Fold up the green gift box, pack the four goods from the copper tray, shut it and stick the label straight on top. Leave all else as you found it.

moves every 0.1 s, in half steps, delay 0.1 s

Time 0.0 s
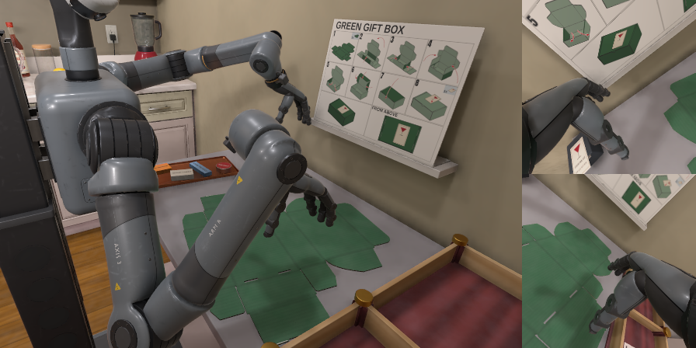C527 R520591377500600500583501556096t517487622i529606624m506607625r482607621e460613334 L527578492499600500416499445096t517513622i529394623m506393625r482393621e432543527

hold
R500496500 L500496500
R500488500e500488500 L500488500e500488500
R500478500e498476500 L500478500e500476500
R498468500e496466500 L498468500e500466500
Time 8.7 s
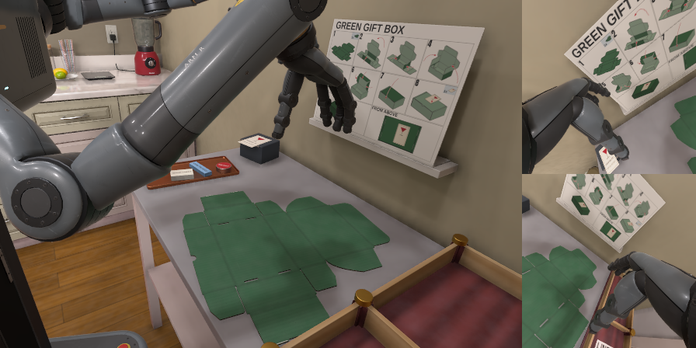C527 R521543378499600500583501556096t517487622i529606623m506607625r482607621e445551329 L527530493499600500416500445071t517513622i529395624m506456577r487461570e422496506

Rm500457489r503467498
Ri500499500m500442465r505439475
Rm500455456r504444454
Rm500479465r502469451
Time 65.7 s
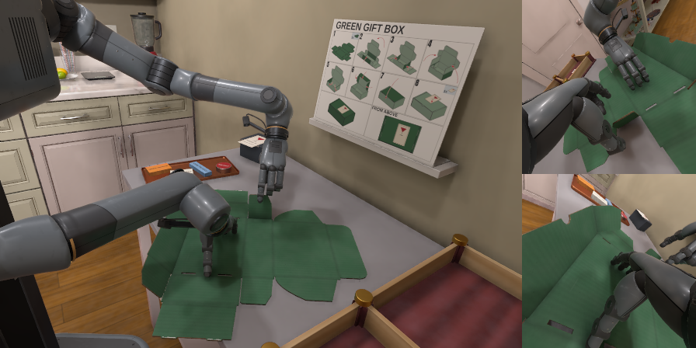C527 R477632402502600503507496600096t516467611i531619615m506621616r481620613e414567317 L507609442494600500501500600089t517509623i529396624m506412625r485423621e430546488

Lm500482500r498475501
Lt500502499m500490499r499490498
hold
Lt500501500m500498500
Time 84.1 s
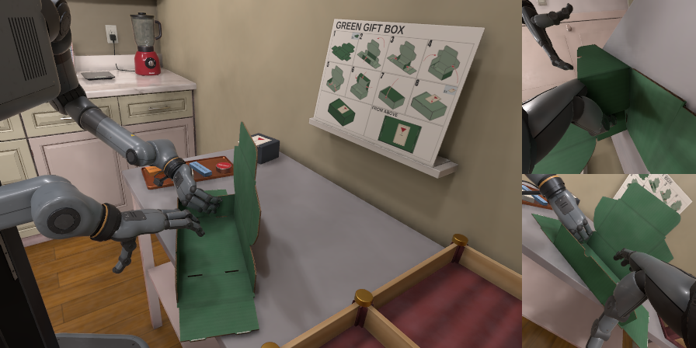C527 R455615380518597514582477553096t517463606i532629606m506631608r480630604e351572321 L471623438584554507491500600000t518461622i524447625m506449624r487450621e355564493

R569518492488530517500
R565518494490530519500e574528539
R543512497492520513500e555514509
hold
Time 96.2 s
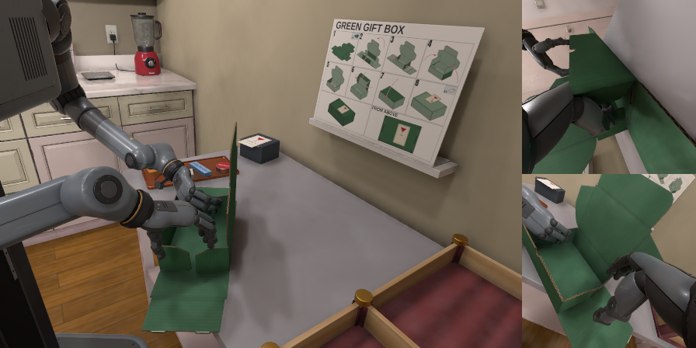C527 R465608377510598517583483554075t516501623i528593624m506593624r483594621e382559290 L472623439587549507492500600000t518461622i524447625m506448624r487450621e354564493

R501502462507466493500
R501504462507466493500
R501504460507464493500
R501506462507466495500
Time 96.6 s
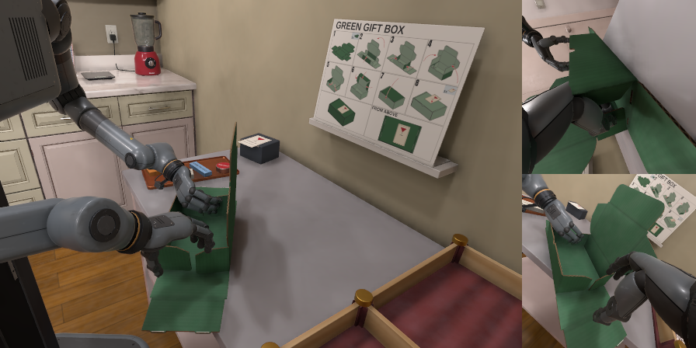C527 R464608369510596524564475572075t516501623i528593624m506593624r483594621e387542277 L472623439587549507492500600000t518461622i524447625m506448624r487450621e354564492

R502508468507472495500
R503508474504476497500
R503510476504480497500e577420510 Lt502476489i499515493m500506497
R507514475505476495500e574434519
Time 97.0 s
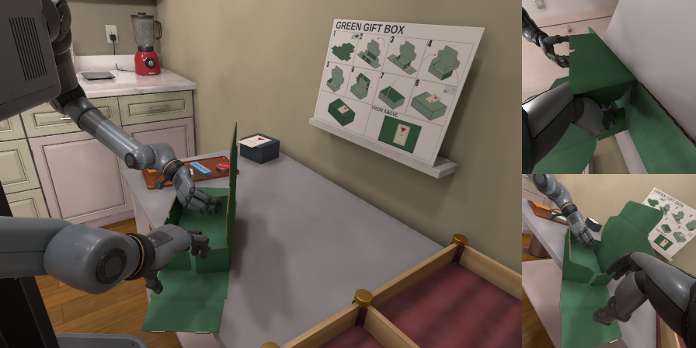C527 R464610361509595531545468583075t516501623i528593624m506593624r483594621e406516274 L472623439587549507492500600000t518461622i524447625m506448624r487450621e354564492

R505524474505470495500
R503532474505466495500
R503538476507464495500
R505538476507464495500
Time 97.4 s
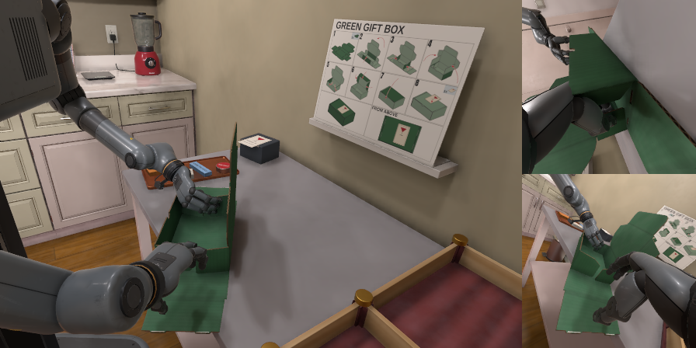C527 R465616355505593537521462590075t516501623i528593624m506593624r483594621e420511280 L472623439587549507492500600000t518461622i524447625m506448624r487450621e354564492

R507538479505466493500
R504526486504478497500
R502510496502492500500
hold
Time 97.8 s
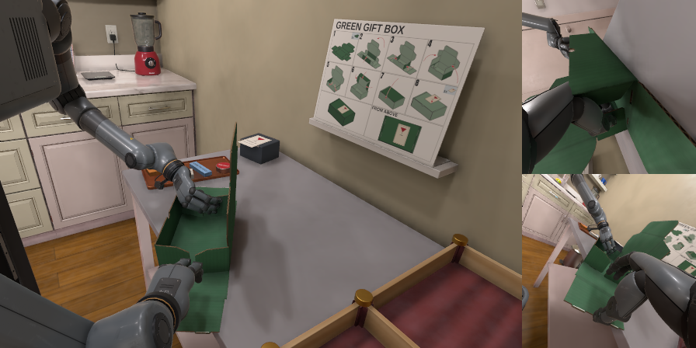C527 R466621352502591541505459591075t516501623i528593624m506593624r483594621e426515284 L472623439587549507492500600000t518461622i524447625m506448624r487450621e354564492

hold
R500500502
hold
hold
Re481516490
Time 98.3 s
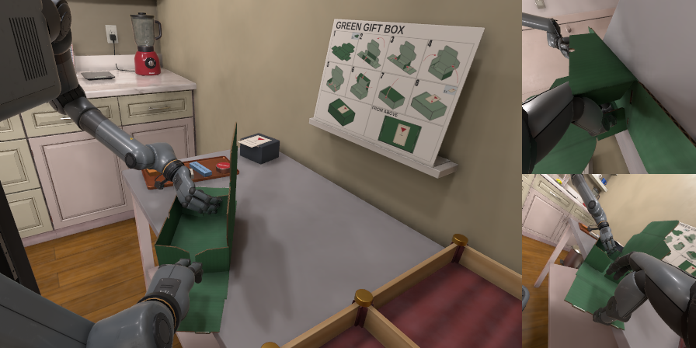C527 R466621352502591541505459591075t516501623i528593624m506593624r483594621e426515284 L472623439587549507492500600000t518461622i524447625m506448624r487450621e354564492

Re466530482
Re466536484
Re466534486
Re463534487
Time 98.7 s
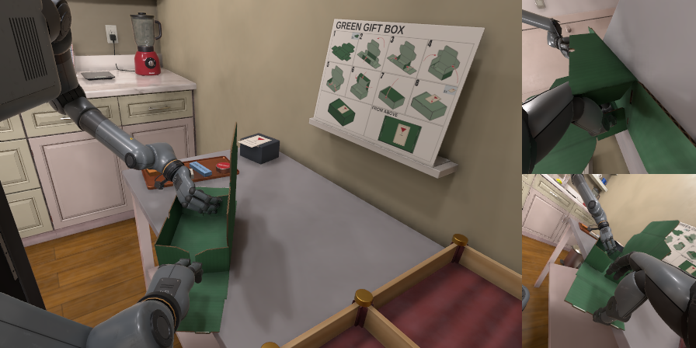C527 R465621352502591541505459591075t516501623i528593624m506593624r483594621e420520281 L472623439587549507492500600000t518461622i524447625m506448624r487450621e354564492

Re467538492
Re467536494
Re466538496
R502500500e466538498
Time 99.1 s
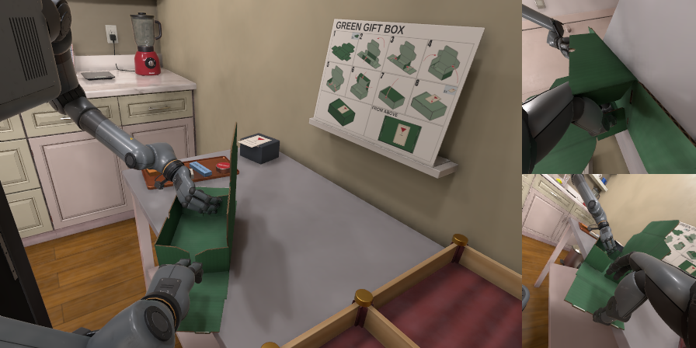C527 R466621352502591541505459591075t516501623i528593624m506593624r483594621e411530279 L472623439587549507492500600000t518461622i524447625m506448624r487450621e354564492

Re466540502
Re467540504
Re467540506
Re467542510
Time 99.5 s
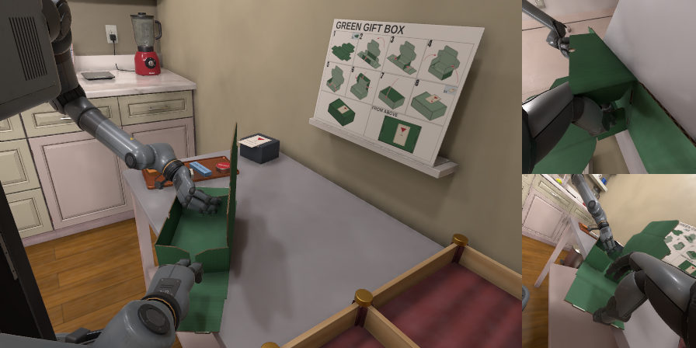C527 R466621352502591541505459591075t516501623i528593624m506593624r483594621e405536279 L472623439587549507492500600000t518461622i524447625m506448624r487450621e354564492

R502500500500498500500e466544514
Re466546518
R502500502500500500500e467546520
Re467546524
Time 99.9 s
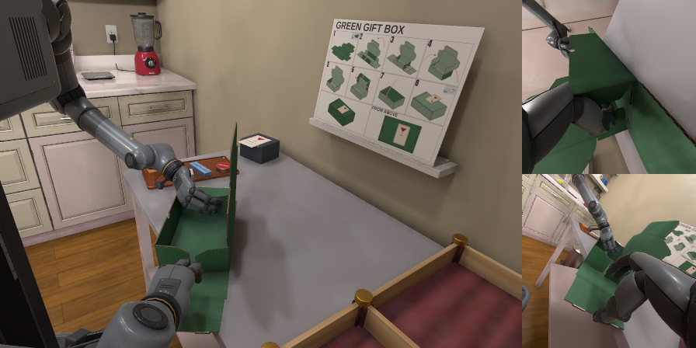C527 R466621352502591541504459591075t516501623i528593624m506593624r483594621e398546282 L472623439587549507492500600000t518461622i524447625m506448624r487450621e354564492

R500500500e468548528
Re477534523
hold
hold
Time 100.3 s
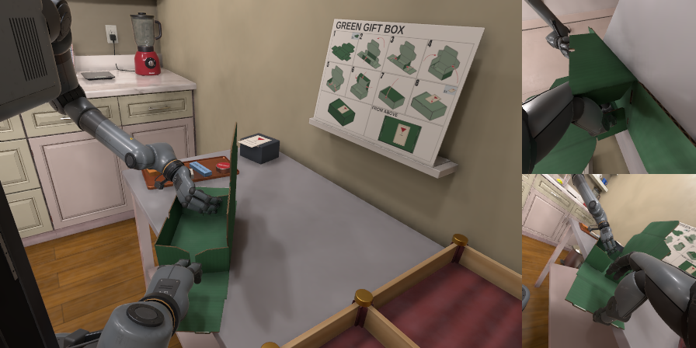C527 R465621352502591541504459591075t516501623i528593624m506593624r483594621e391556288 L472623439587549507492500600000t518461622i524447625m506448624r487450621e354564492

hold
R510532501504498500500 Lt503476489r500506497
R516558504508496499500
R512548518508496499500
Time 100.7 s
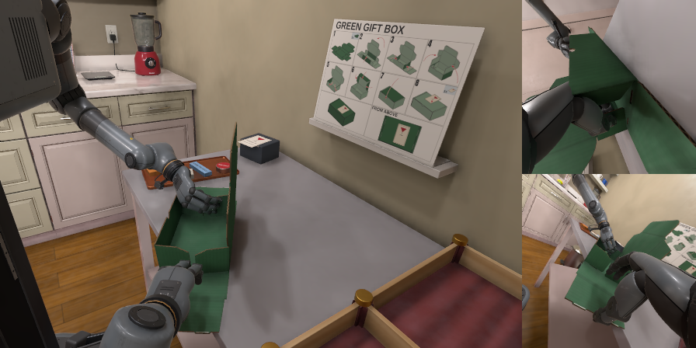C527 R466624352501591542504458591075t516501623i528593624m506593624r483594621e393557289 L472623439587549507492500600000t518461622i524447625m506448624r487450621e355564492

R506524529506496501500
R500498532498496500500
R497478528490496499500
R496472534484498500500
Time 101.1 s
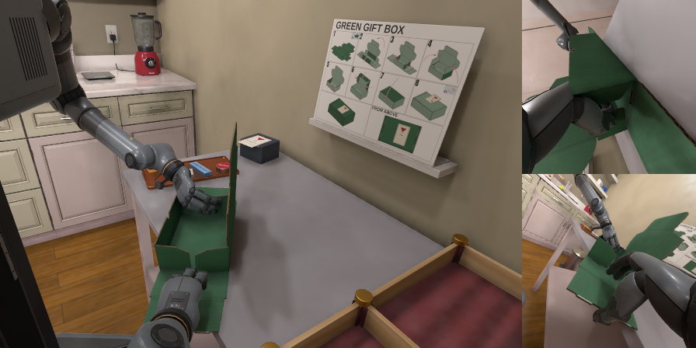C527 R467629358500590544500456590077t516500623i528593624m506593624r483594621e396560294 L472623439587549507492500600000t518461622i524447625m506448624r487450621e354564492

R497476544480500502500t501501501
R496482550478500501500t501503501
R493490554478500499500t502505501 Li499517492m500507496r500503498
R496494548478500499500t502507501
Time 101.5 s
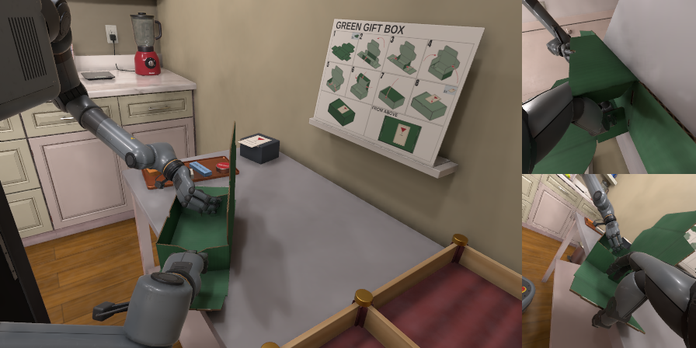C527 R466624364500595531500469595081t516495623i528593624m506593624r483594621e399557291 L471623439587549506493500600000t518461622i524447625m506448624r487451621e356563495

R497496540480500502500t502506501
R498494534484500502500t501505501
R500490532488500501500t501504501
R500484534484500500500
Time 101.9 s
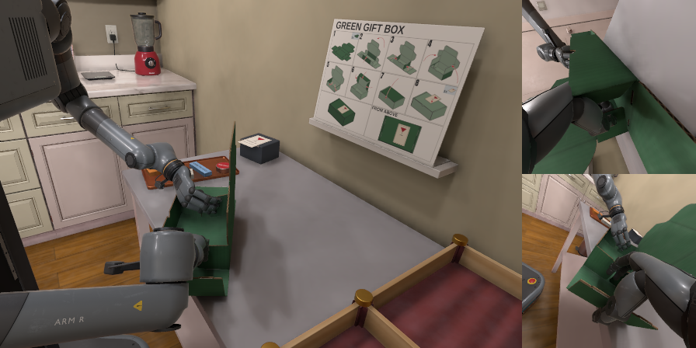C527 R466623373500599516500484599075t517501624i528593624m506593624r483594621e405553291 L472623439587549506493500600000t518461622i524447625m506448624r487450620e355563494

R500480534476500501500e541482507
R500478534476500501500
R500478536478500499500
R501480538480500500500i500500501
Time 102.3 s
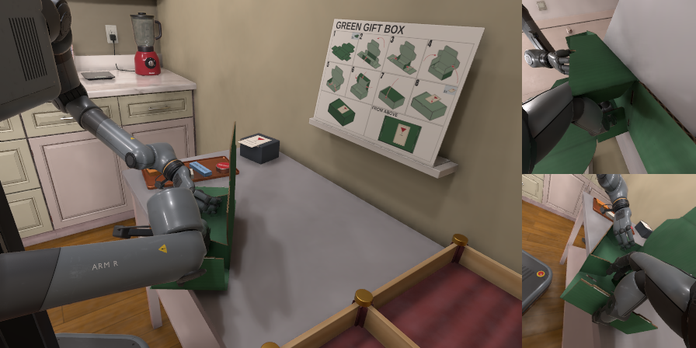C527 R465618380500600498500502600078t517498624i528593624m506593624r483593621e416548293 L472623439587549506493500600000t518461622i524447625m506448624r487450620e355563494

R501482540484500500500
R501478542502500500500t500507501
R499474542520500500500
R500478536528500501500t500508501
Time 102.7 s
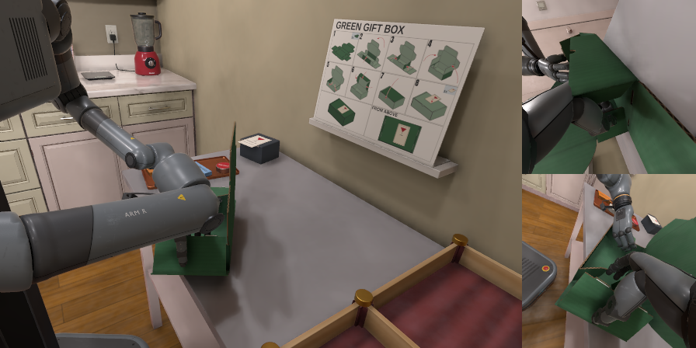C527 R466614387500600491500509600078t517498623i528592625m506593624r483593621e421548296 L472623439587549506493500600000t518461622i524447625m506448624r487450620e355563494

R501480528532500502500t500503500m500497500r500497500
R505470493526500501500t501500500i499494499m500492500r501491500
R506460452520500500500i499491499m500495500r501494500
R507454430518500500500i499491499m500495500r500495500
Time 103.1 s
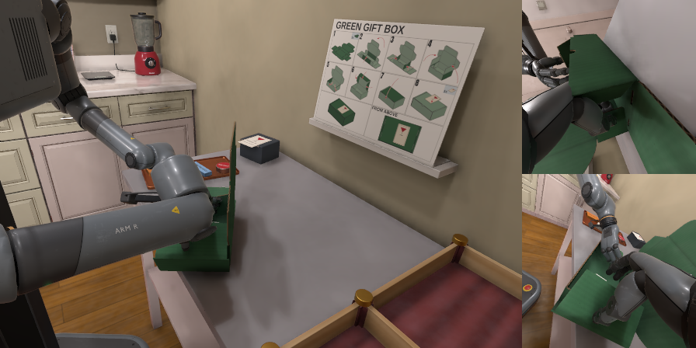C527 R466607390500599513500487599074t517499623i527589625m506588625r484588621e414550292 L472623439587549506493500600000t518461622i524447625m506448624r487450620e355564493

R508456420516498500500m500495500r500496500
R508462416514498500500t500505501i500499501m500499500r501494500
R509470412514500502500t500516501i500495500m500497500r500497500
R507484408516500502500t501526499i499489499m500495499
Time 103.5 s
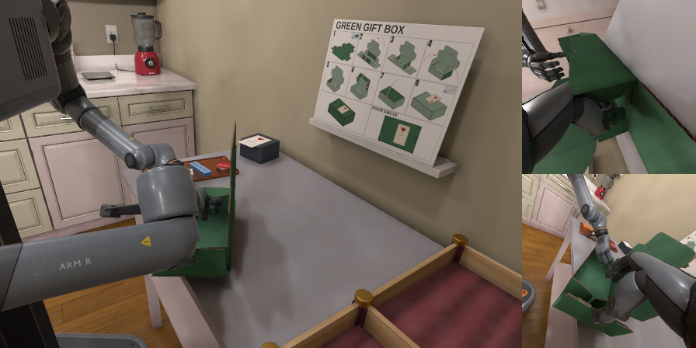C527 R467598375500597523499477597068t517499624i527583624m506584625r484583621e406546285 L472623439587549507492500600000t518461622i524447625m506448624r487450620e355564493

R506498404516498500500t501530497i499485498m500492499r500501500
R504510402514498500500t500493499i500504500m500500501
R503514410512500501500t499489500m500503501
R503508446508500501500t499488501i501509501m500503501r500499500
